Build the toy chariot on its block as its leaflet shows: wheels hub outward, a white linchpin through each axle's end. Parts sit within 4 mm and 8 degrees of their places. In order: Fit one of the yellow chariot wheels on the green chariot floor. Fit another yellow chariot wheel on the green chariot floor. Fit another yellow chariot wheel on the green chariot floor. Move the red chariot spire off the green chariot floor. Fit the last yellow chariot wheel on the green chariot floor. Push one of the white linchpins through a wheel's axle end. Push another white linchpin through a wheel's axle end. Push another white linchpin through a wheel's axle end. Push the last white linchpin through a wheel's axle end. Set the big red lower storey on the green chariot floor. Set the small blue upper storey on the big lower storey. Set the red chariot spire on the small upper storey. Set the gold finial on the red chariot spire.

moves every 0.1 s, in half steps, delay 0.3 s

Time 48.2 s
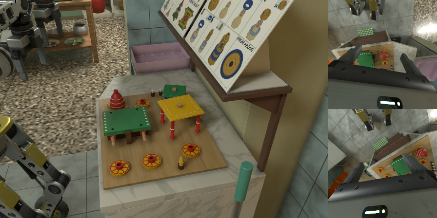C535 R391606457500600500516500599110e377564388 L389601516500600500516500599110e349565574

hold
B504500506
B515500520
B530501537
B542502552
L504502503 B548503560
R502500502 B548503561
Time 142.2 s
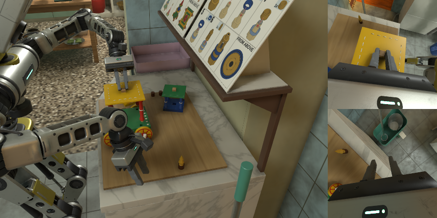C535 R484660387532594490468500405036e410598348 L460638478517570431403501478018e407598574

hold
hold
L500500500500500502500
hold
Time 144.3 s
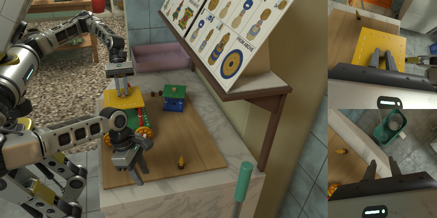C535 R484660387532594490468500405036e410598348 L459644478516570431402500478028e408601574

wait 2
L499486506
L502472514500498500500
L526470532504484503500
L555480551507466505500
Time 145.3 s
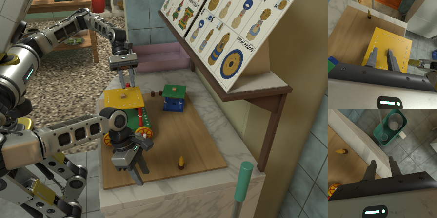C535 R484660387533594490468500405036e410598348 L467639487525573437408498462028e406598575

L598542587516436513500
L595550585514436514500
L589552584514438514500
L583546579512442514500
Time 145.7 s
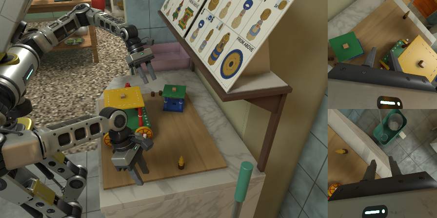C535 R484660387533594490468500405036e410598348 L489643505542582461435497424036e408592571

L566538562508454511500
L546532543505466509500
L525524522503482505500
L511518508502492502500
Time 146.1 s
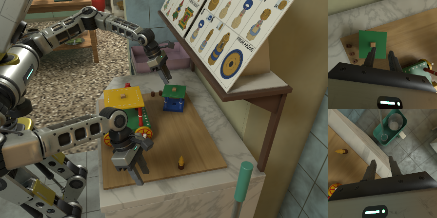C535 R484660387533594489468500405036e410598348 L507653522544589487473499404036e417593561

L504510503
hold
hold
hold
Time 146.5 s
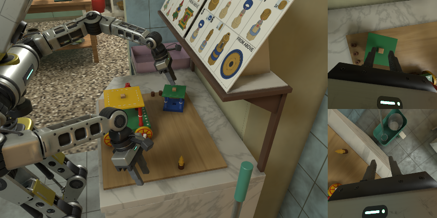C535 R484660387533594490468500405036e410598348 L512657527542591494485500401036e422596554

L502514500
L504528501
L506536501
L504534501
L502528500
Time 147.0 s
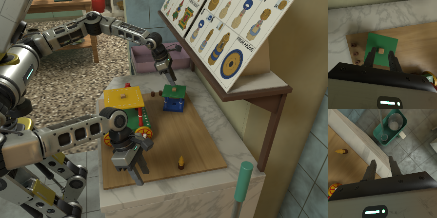C535 R484660387533594490468500405036e410598348 L512659527542591494485500401036e422597554

L502518500
L500508500
hold
hold
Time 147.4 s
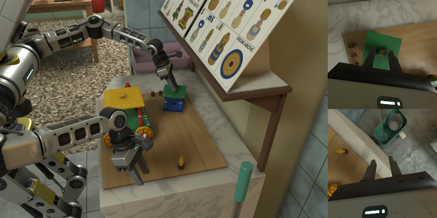C535 R484660387532594490468500405036e410598348 L513666527542591494485500401036e424601553

L500498500500500500472
hold
L500500500
hold
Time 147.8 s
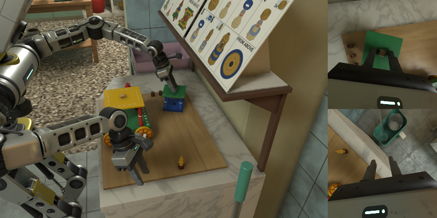C535 R484660387532594490468500405036e410598348 L513667527542591494485500401036e424601553

hold
hold
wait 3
L502500502
hold
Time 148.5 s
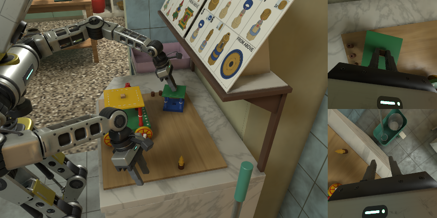C535 R484660387532594490468500405036e410598348 L513667527542591494485500401018e424601553

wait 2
L500490500
L498476500
L492450489500496498500e490464502
L479430475498492498500e483444504
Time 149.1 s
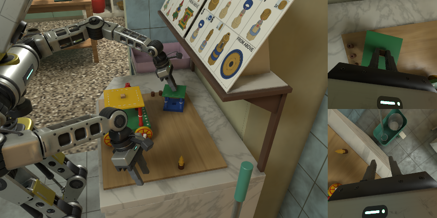C535 R484660387532594490468500405036e410598348 L513667527542591494485500401018e424601553

L464418458497488495500
L453416449497486495500
L450414444497484495500
L452412444497484495500
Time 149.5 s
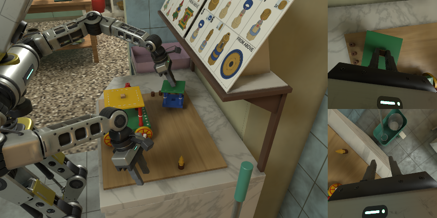C535 R484660387532594490468500405036e410598348 L511657525543590495488500401018e422594554

L454410445497486495500
L455410447497486495500
L454412445499486496500
L448420444498486498500e472444468
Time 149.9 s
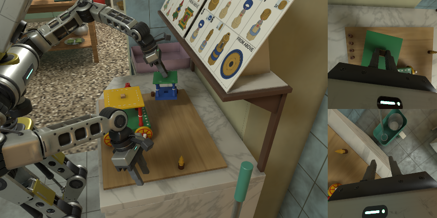C535 R484660387532594490468500405036e410598348 L501639513547588498499498400018e416580554

L434440440500486500500
L418462437501488504500
L410480436503490509500
L408490438503490509500
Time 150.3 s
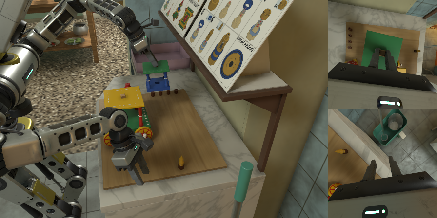C535 R484660387532594490468500405036e410598348 L491620501549587501509496401018e410568549

L414496441503492509500
L425500448503494509500
L448508466501494506500
L472516482
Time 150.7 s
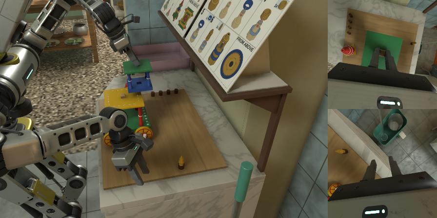C535 R484660387532594490468500405036e410598348 L472615488545589507518498402018e405559542

L489516492
L498512498e499498494
L500506500
hold
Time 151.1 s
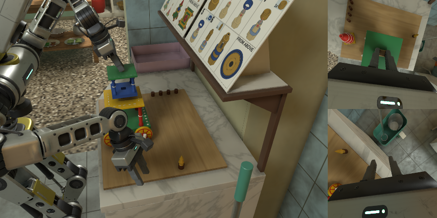C535 R484660387532594490468500405036e410598348 L460616480541591510522500402018e403556537

hold
hold
L500500500
L498502498500500502500
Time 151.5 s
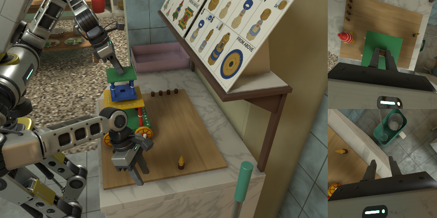C535 R484660387532594490468500405036e410598348 L460618480541591510522500402018e403556536

L498506498
L498508498
L500510500
L500510500
L500512500
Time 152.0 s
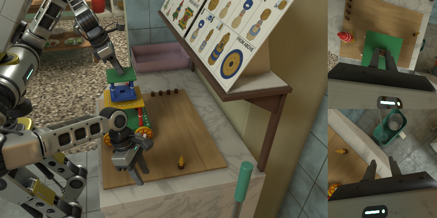C535 R484660387532594490468500405036e410598348 L460619479540591509522500402018e403556536

L500512500
L500508500
hold
hold
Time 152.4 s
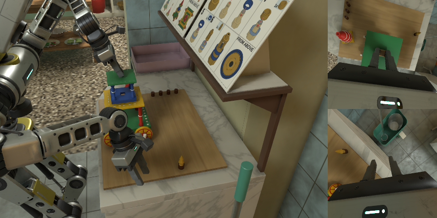C535 R484660387532594490468500405036e410598348 L460622479540591509522500402018e404557536

L500500500500502500511
hold
hold
hold
hold
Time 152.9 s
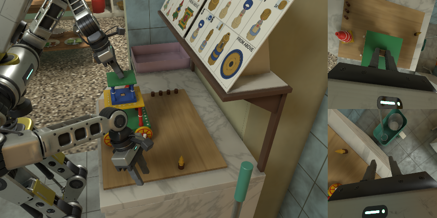C535 R484660387532594490468500405036e410598348 L460622479541591509522500402028e404557536

hold
L496486499
L493472503
L492466525
L492472553500500502500
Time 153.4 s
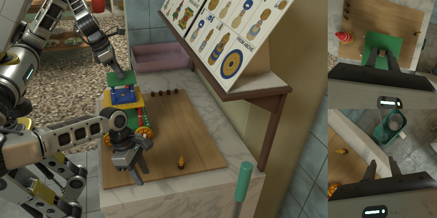C535 R484660387532594490468500405036e410598348 L460622479541591509521500402029e404557536

L491492588497502506500
L489514612497502508504
L491540616499502508500e467534596
L494560608499502508507e471540585
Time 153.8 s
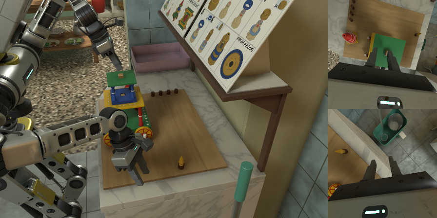C535 R484660387532594490468501405036e410598348 L458616487540591508521500402029e401556542

L496578596499502508500
L497590589499502508500
L500594585501502508500e493568564
L498592583501502508500e492584566
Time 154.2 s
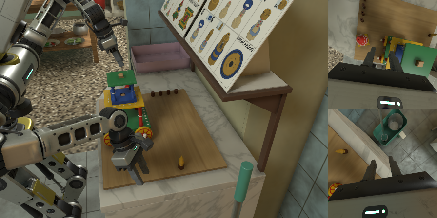C535 R484660387533594490468501405036e410598348 L456626511535594506519499402039e394563562

L498586583499502508500e487588561
L499576577499502508500e480576550
L500560557501502506500e485556532
L499544534e493538517
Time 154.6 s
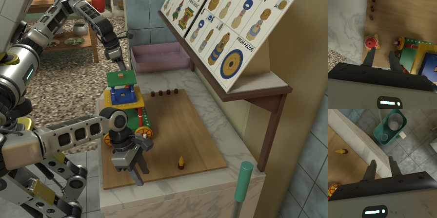C535 R484660387532594490468501405036e410598348 L456646529529596505518500402039e392578577

L502528516e497520510
L501516506500500500500e500506502
L500508502
L500502500
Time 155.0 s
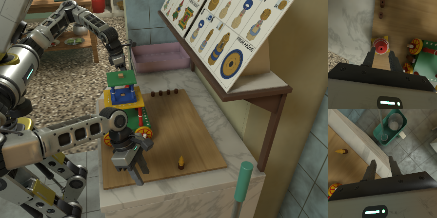C535 R484660387532594490468500405036e410598348 L455658540526597505516500401039e389591584

hold
hold
L502514498
L502528498
L502536498
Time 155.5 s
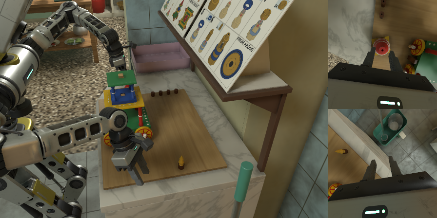C535 R484660387532594490468500405036e410598348 L456659540526597504516500401039e388592585

L500534498e507526505
L500526498
L500516500
hold
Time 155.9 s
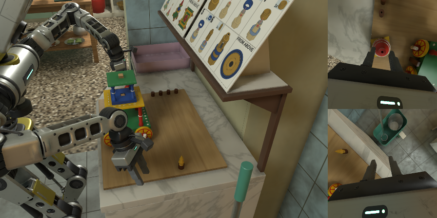C535 R484660387533594490468500405036e410598348 L456665540525597505516500401039e390594584

L500502500
L500500500498500500471
hold
L500500500500500500500
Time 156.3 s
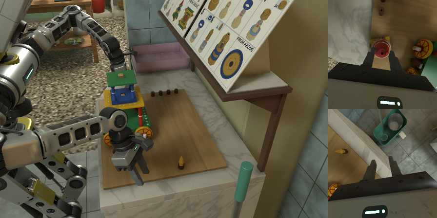C535 R484660387532594490468500405036e410598348 L456668540526597505516500401039e391597585

hold
hold
hold
hold
hold
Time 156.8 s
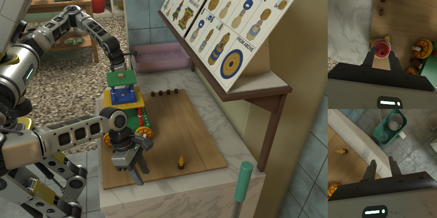C535 R484660387532594490468500405036e410598348 L456668540526597504516500401039e391597585

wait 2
L500490500
L500476498
L501450490502502500500
L501426478502506500500
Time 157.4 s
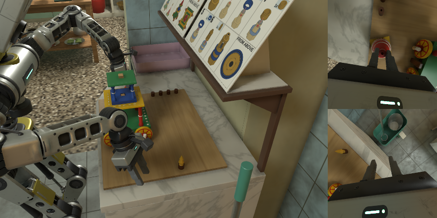C535 R484660387532594490468500405036e410598348 L456668540526597504516500401020e391597585

L500412460504510503500
L499408449504512503500
L500404445506512503500e524446463
L500404445506512503500e522442459
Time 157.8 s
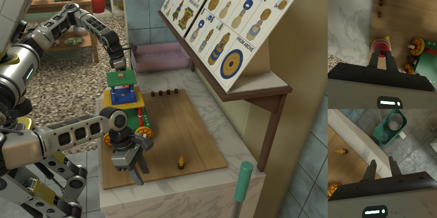C535 R484660387532594490468500405036e410598348 L456658538525597504514501401020e391594584

L500402447504512503500e521446457
L501404450503512505500e519452456
L502404448505512505500e520452450
L500404445506512503500e518452446
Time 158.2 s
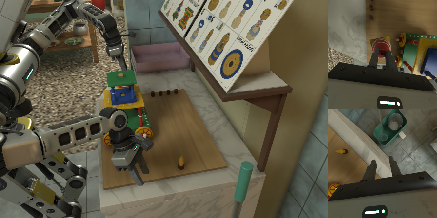C535 R484660387532594489468500405036e410598348 L456638526523597506505505400020e395583577

L500402447506512503500e514452444
L499404449506512503500
L503410442504512503500
L504420432500510500500
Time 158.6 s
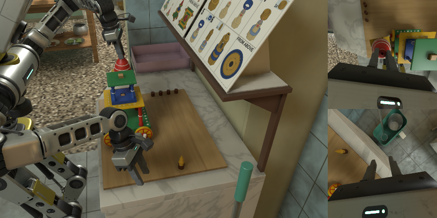C535 R484660387532594489468500405036e410598348 L456617515521598507496508400020e399572567

L508442416494508497500
L512464405489508494500
L514484405487506492500
L512498417487504492500
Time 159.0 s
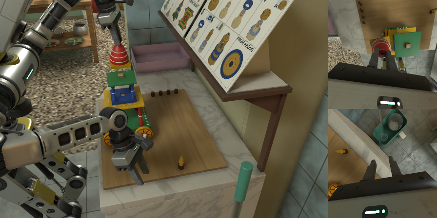C535 R484660387532594489468500405036e410598348 L456598502519598508487510401020e403564553

L508510445491502495500
L504518472494502497500e503500494
L501516490
L500510498498500500500
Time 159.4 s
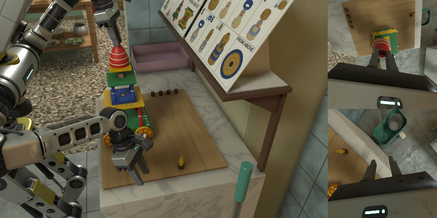C535 R484660387532594489468500405036e410598348 L459593483524597499483503401020e407561541

L500506500
hold
hold
hold
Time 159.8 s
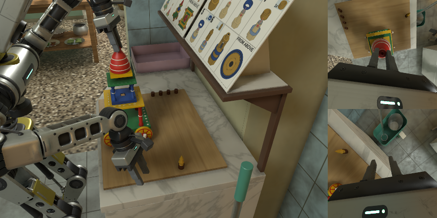C535 R484660387533594490468500405036e410598348 L460596479525597496483500402020e408562540

L500500500
L498502500498500500500
L498506500
L500508500
L500508500
L500508500
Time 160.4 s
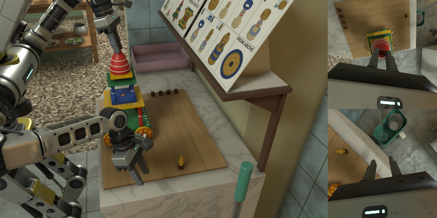C535 R484660387532594490468500405036e410598348 L460597479526597495483499402020e408562541

L500508500
L500508500
L500508500
L500508500
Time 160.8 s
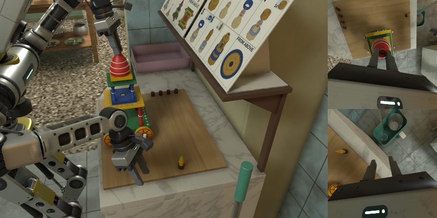C535 R484660387532594490468500405036e410598348 L460599479525597495483499402020e409563541

hold
hold
L500502500500500500512
hold
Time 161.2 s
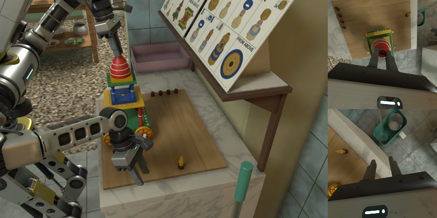C535 R484660387532594490468500405036e410598348 L460601479526597495483499402020e409563542

hold
hold
hold
hold
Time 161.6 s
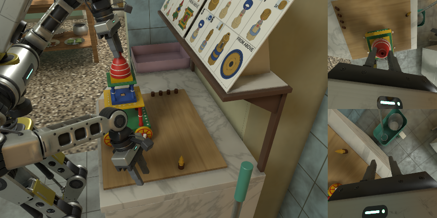C535 R484660387532594490468500405036e410598348 L460601479526597495483499402032e409563542

R510500512498490498500 L498486500
R524502528499478496500 L495474503
R547510553498458490500 L491472521
R566520574498440486500 L485480544498502498500
R577524592501426482500 L481502576499504496500
R580524601503420480500e554514544 L477524600499504494504
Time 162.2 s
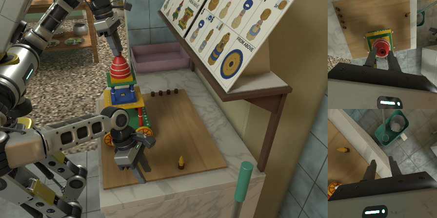C535 R486660389535593492476500403036e412598349 L459598479526597495483499402032e408562542

R580524601505422481500 L475540612499504494500
R575522594509426481500 L474544609501504496500
R558518575508442485500 L477544602501504496500e445546585
R539514550508460489500 L479538590501504496500
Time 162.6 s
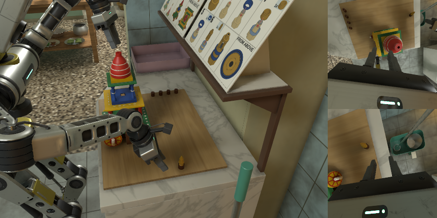C535 R502665408545589512526500403036e422600357 L455598494529596493481499402034e402565556

R520512529505476495500 L481528570
R510512512 L489518549500502498500
R504508503500496498500 L494510527
L498506516
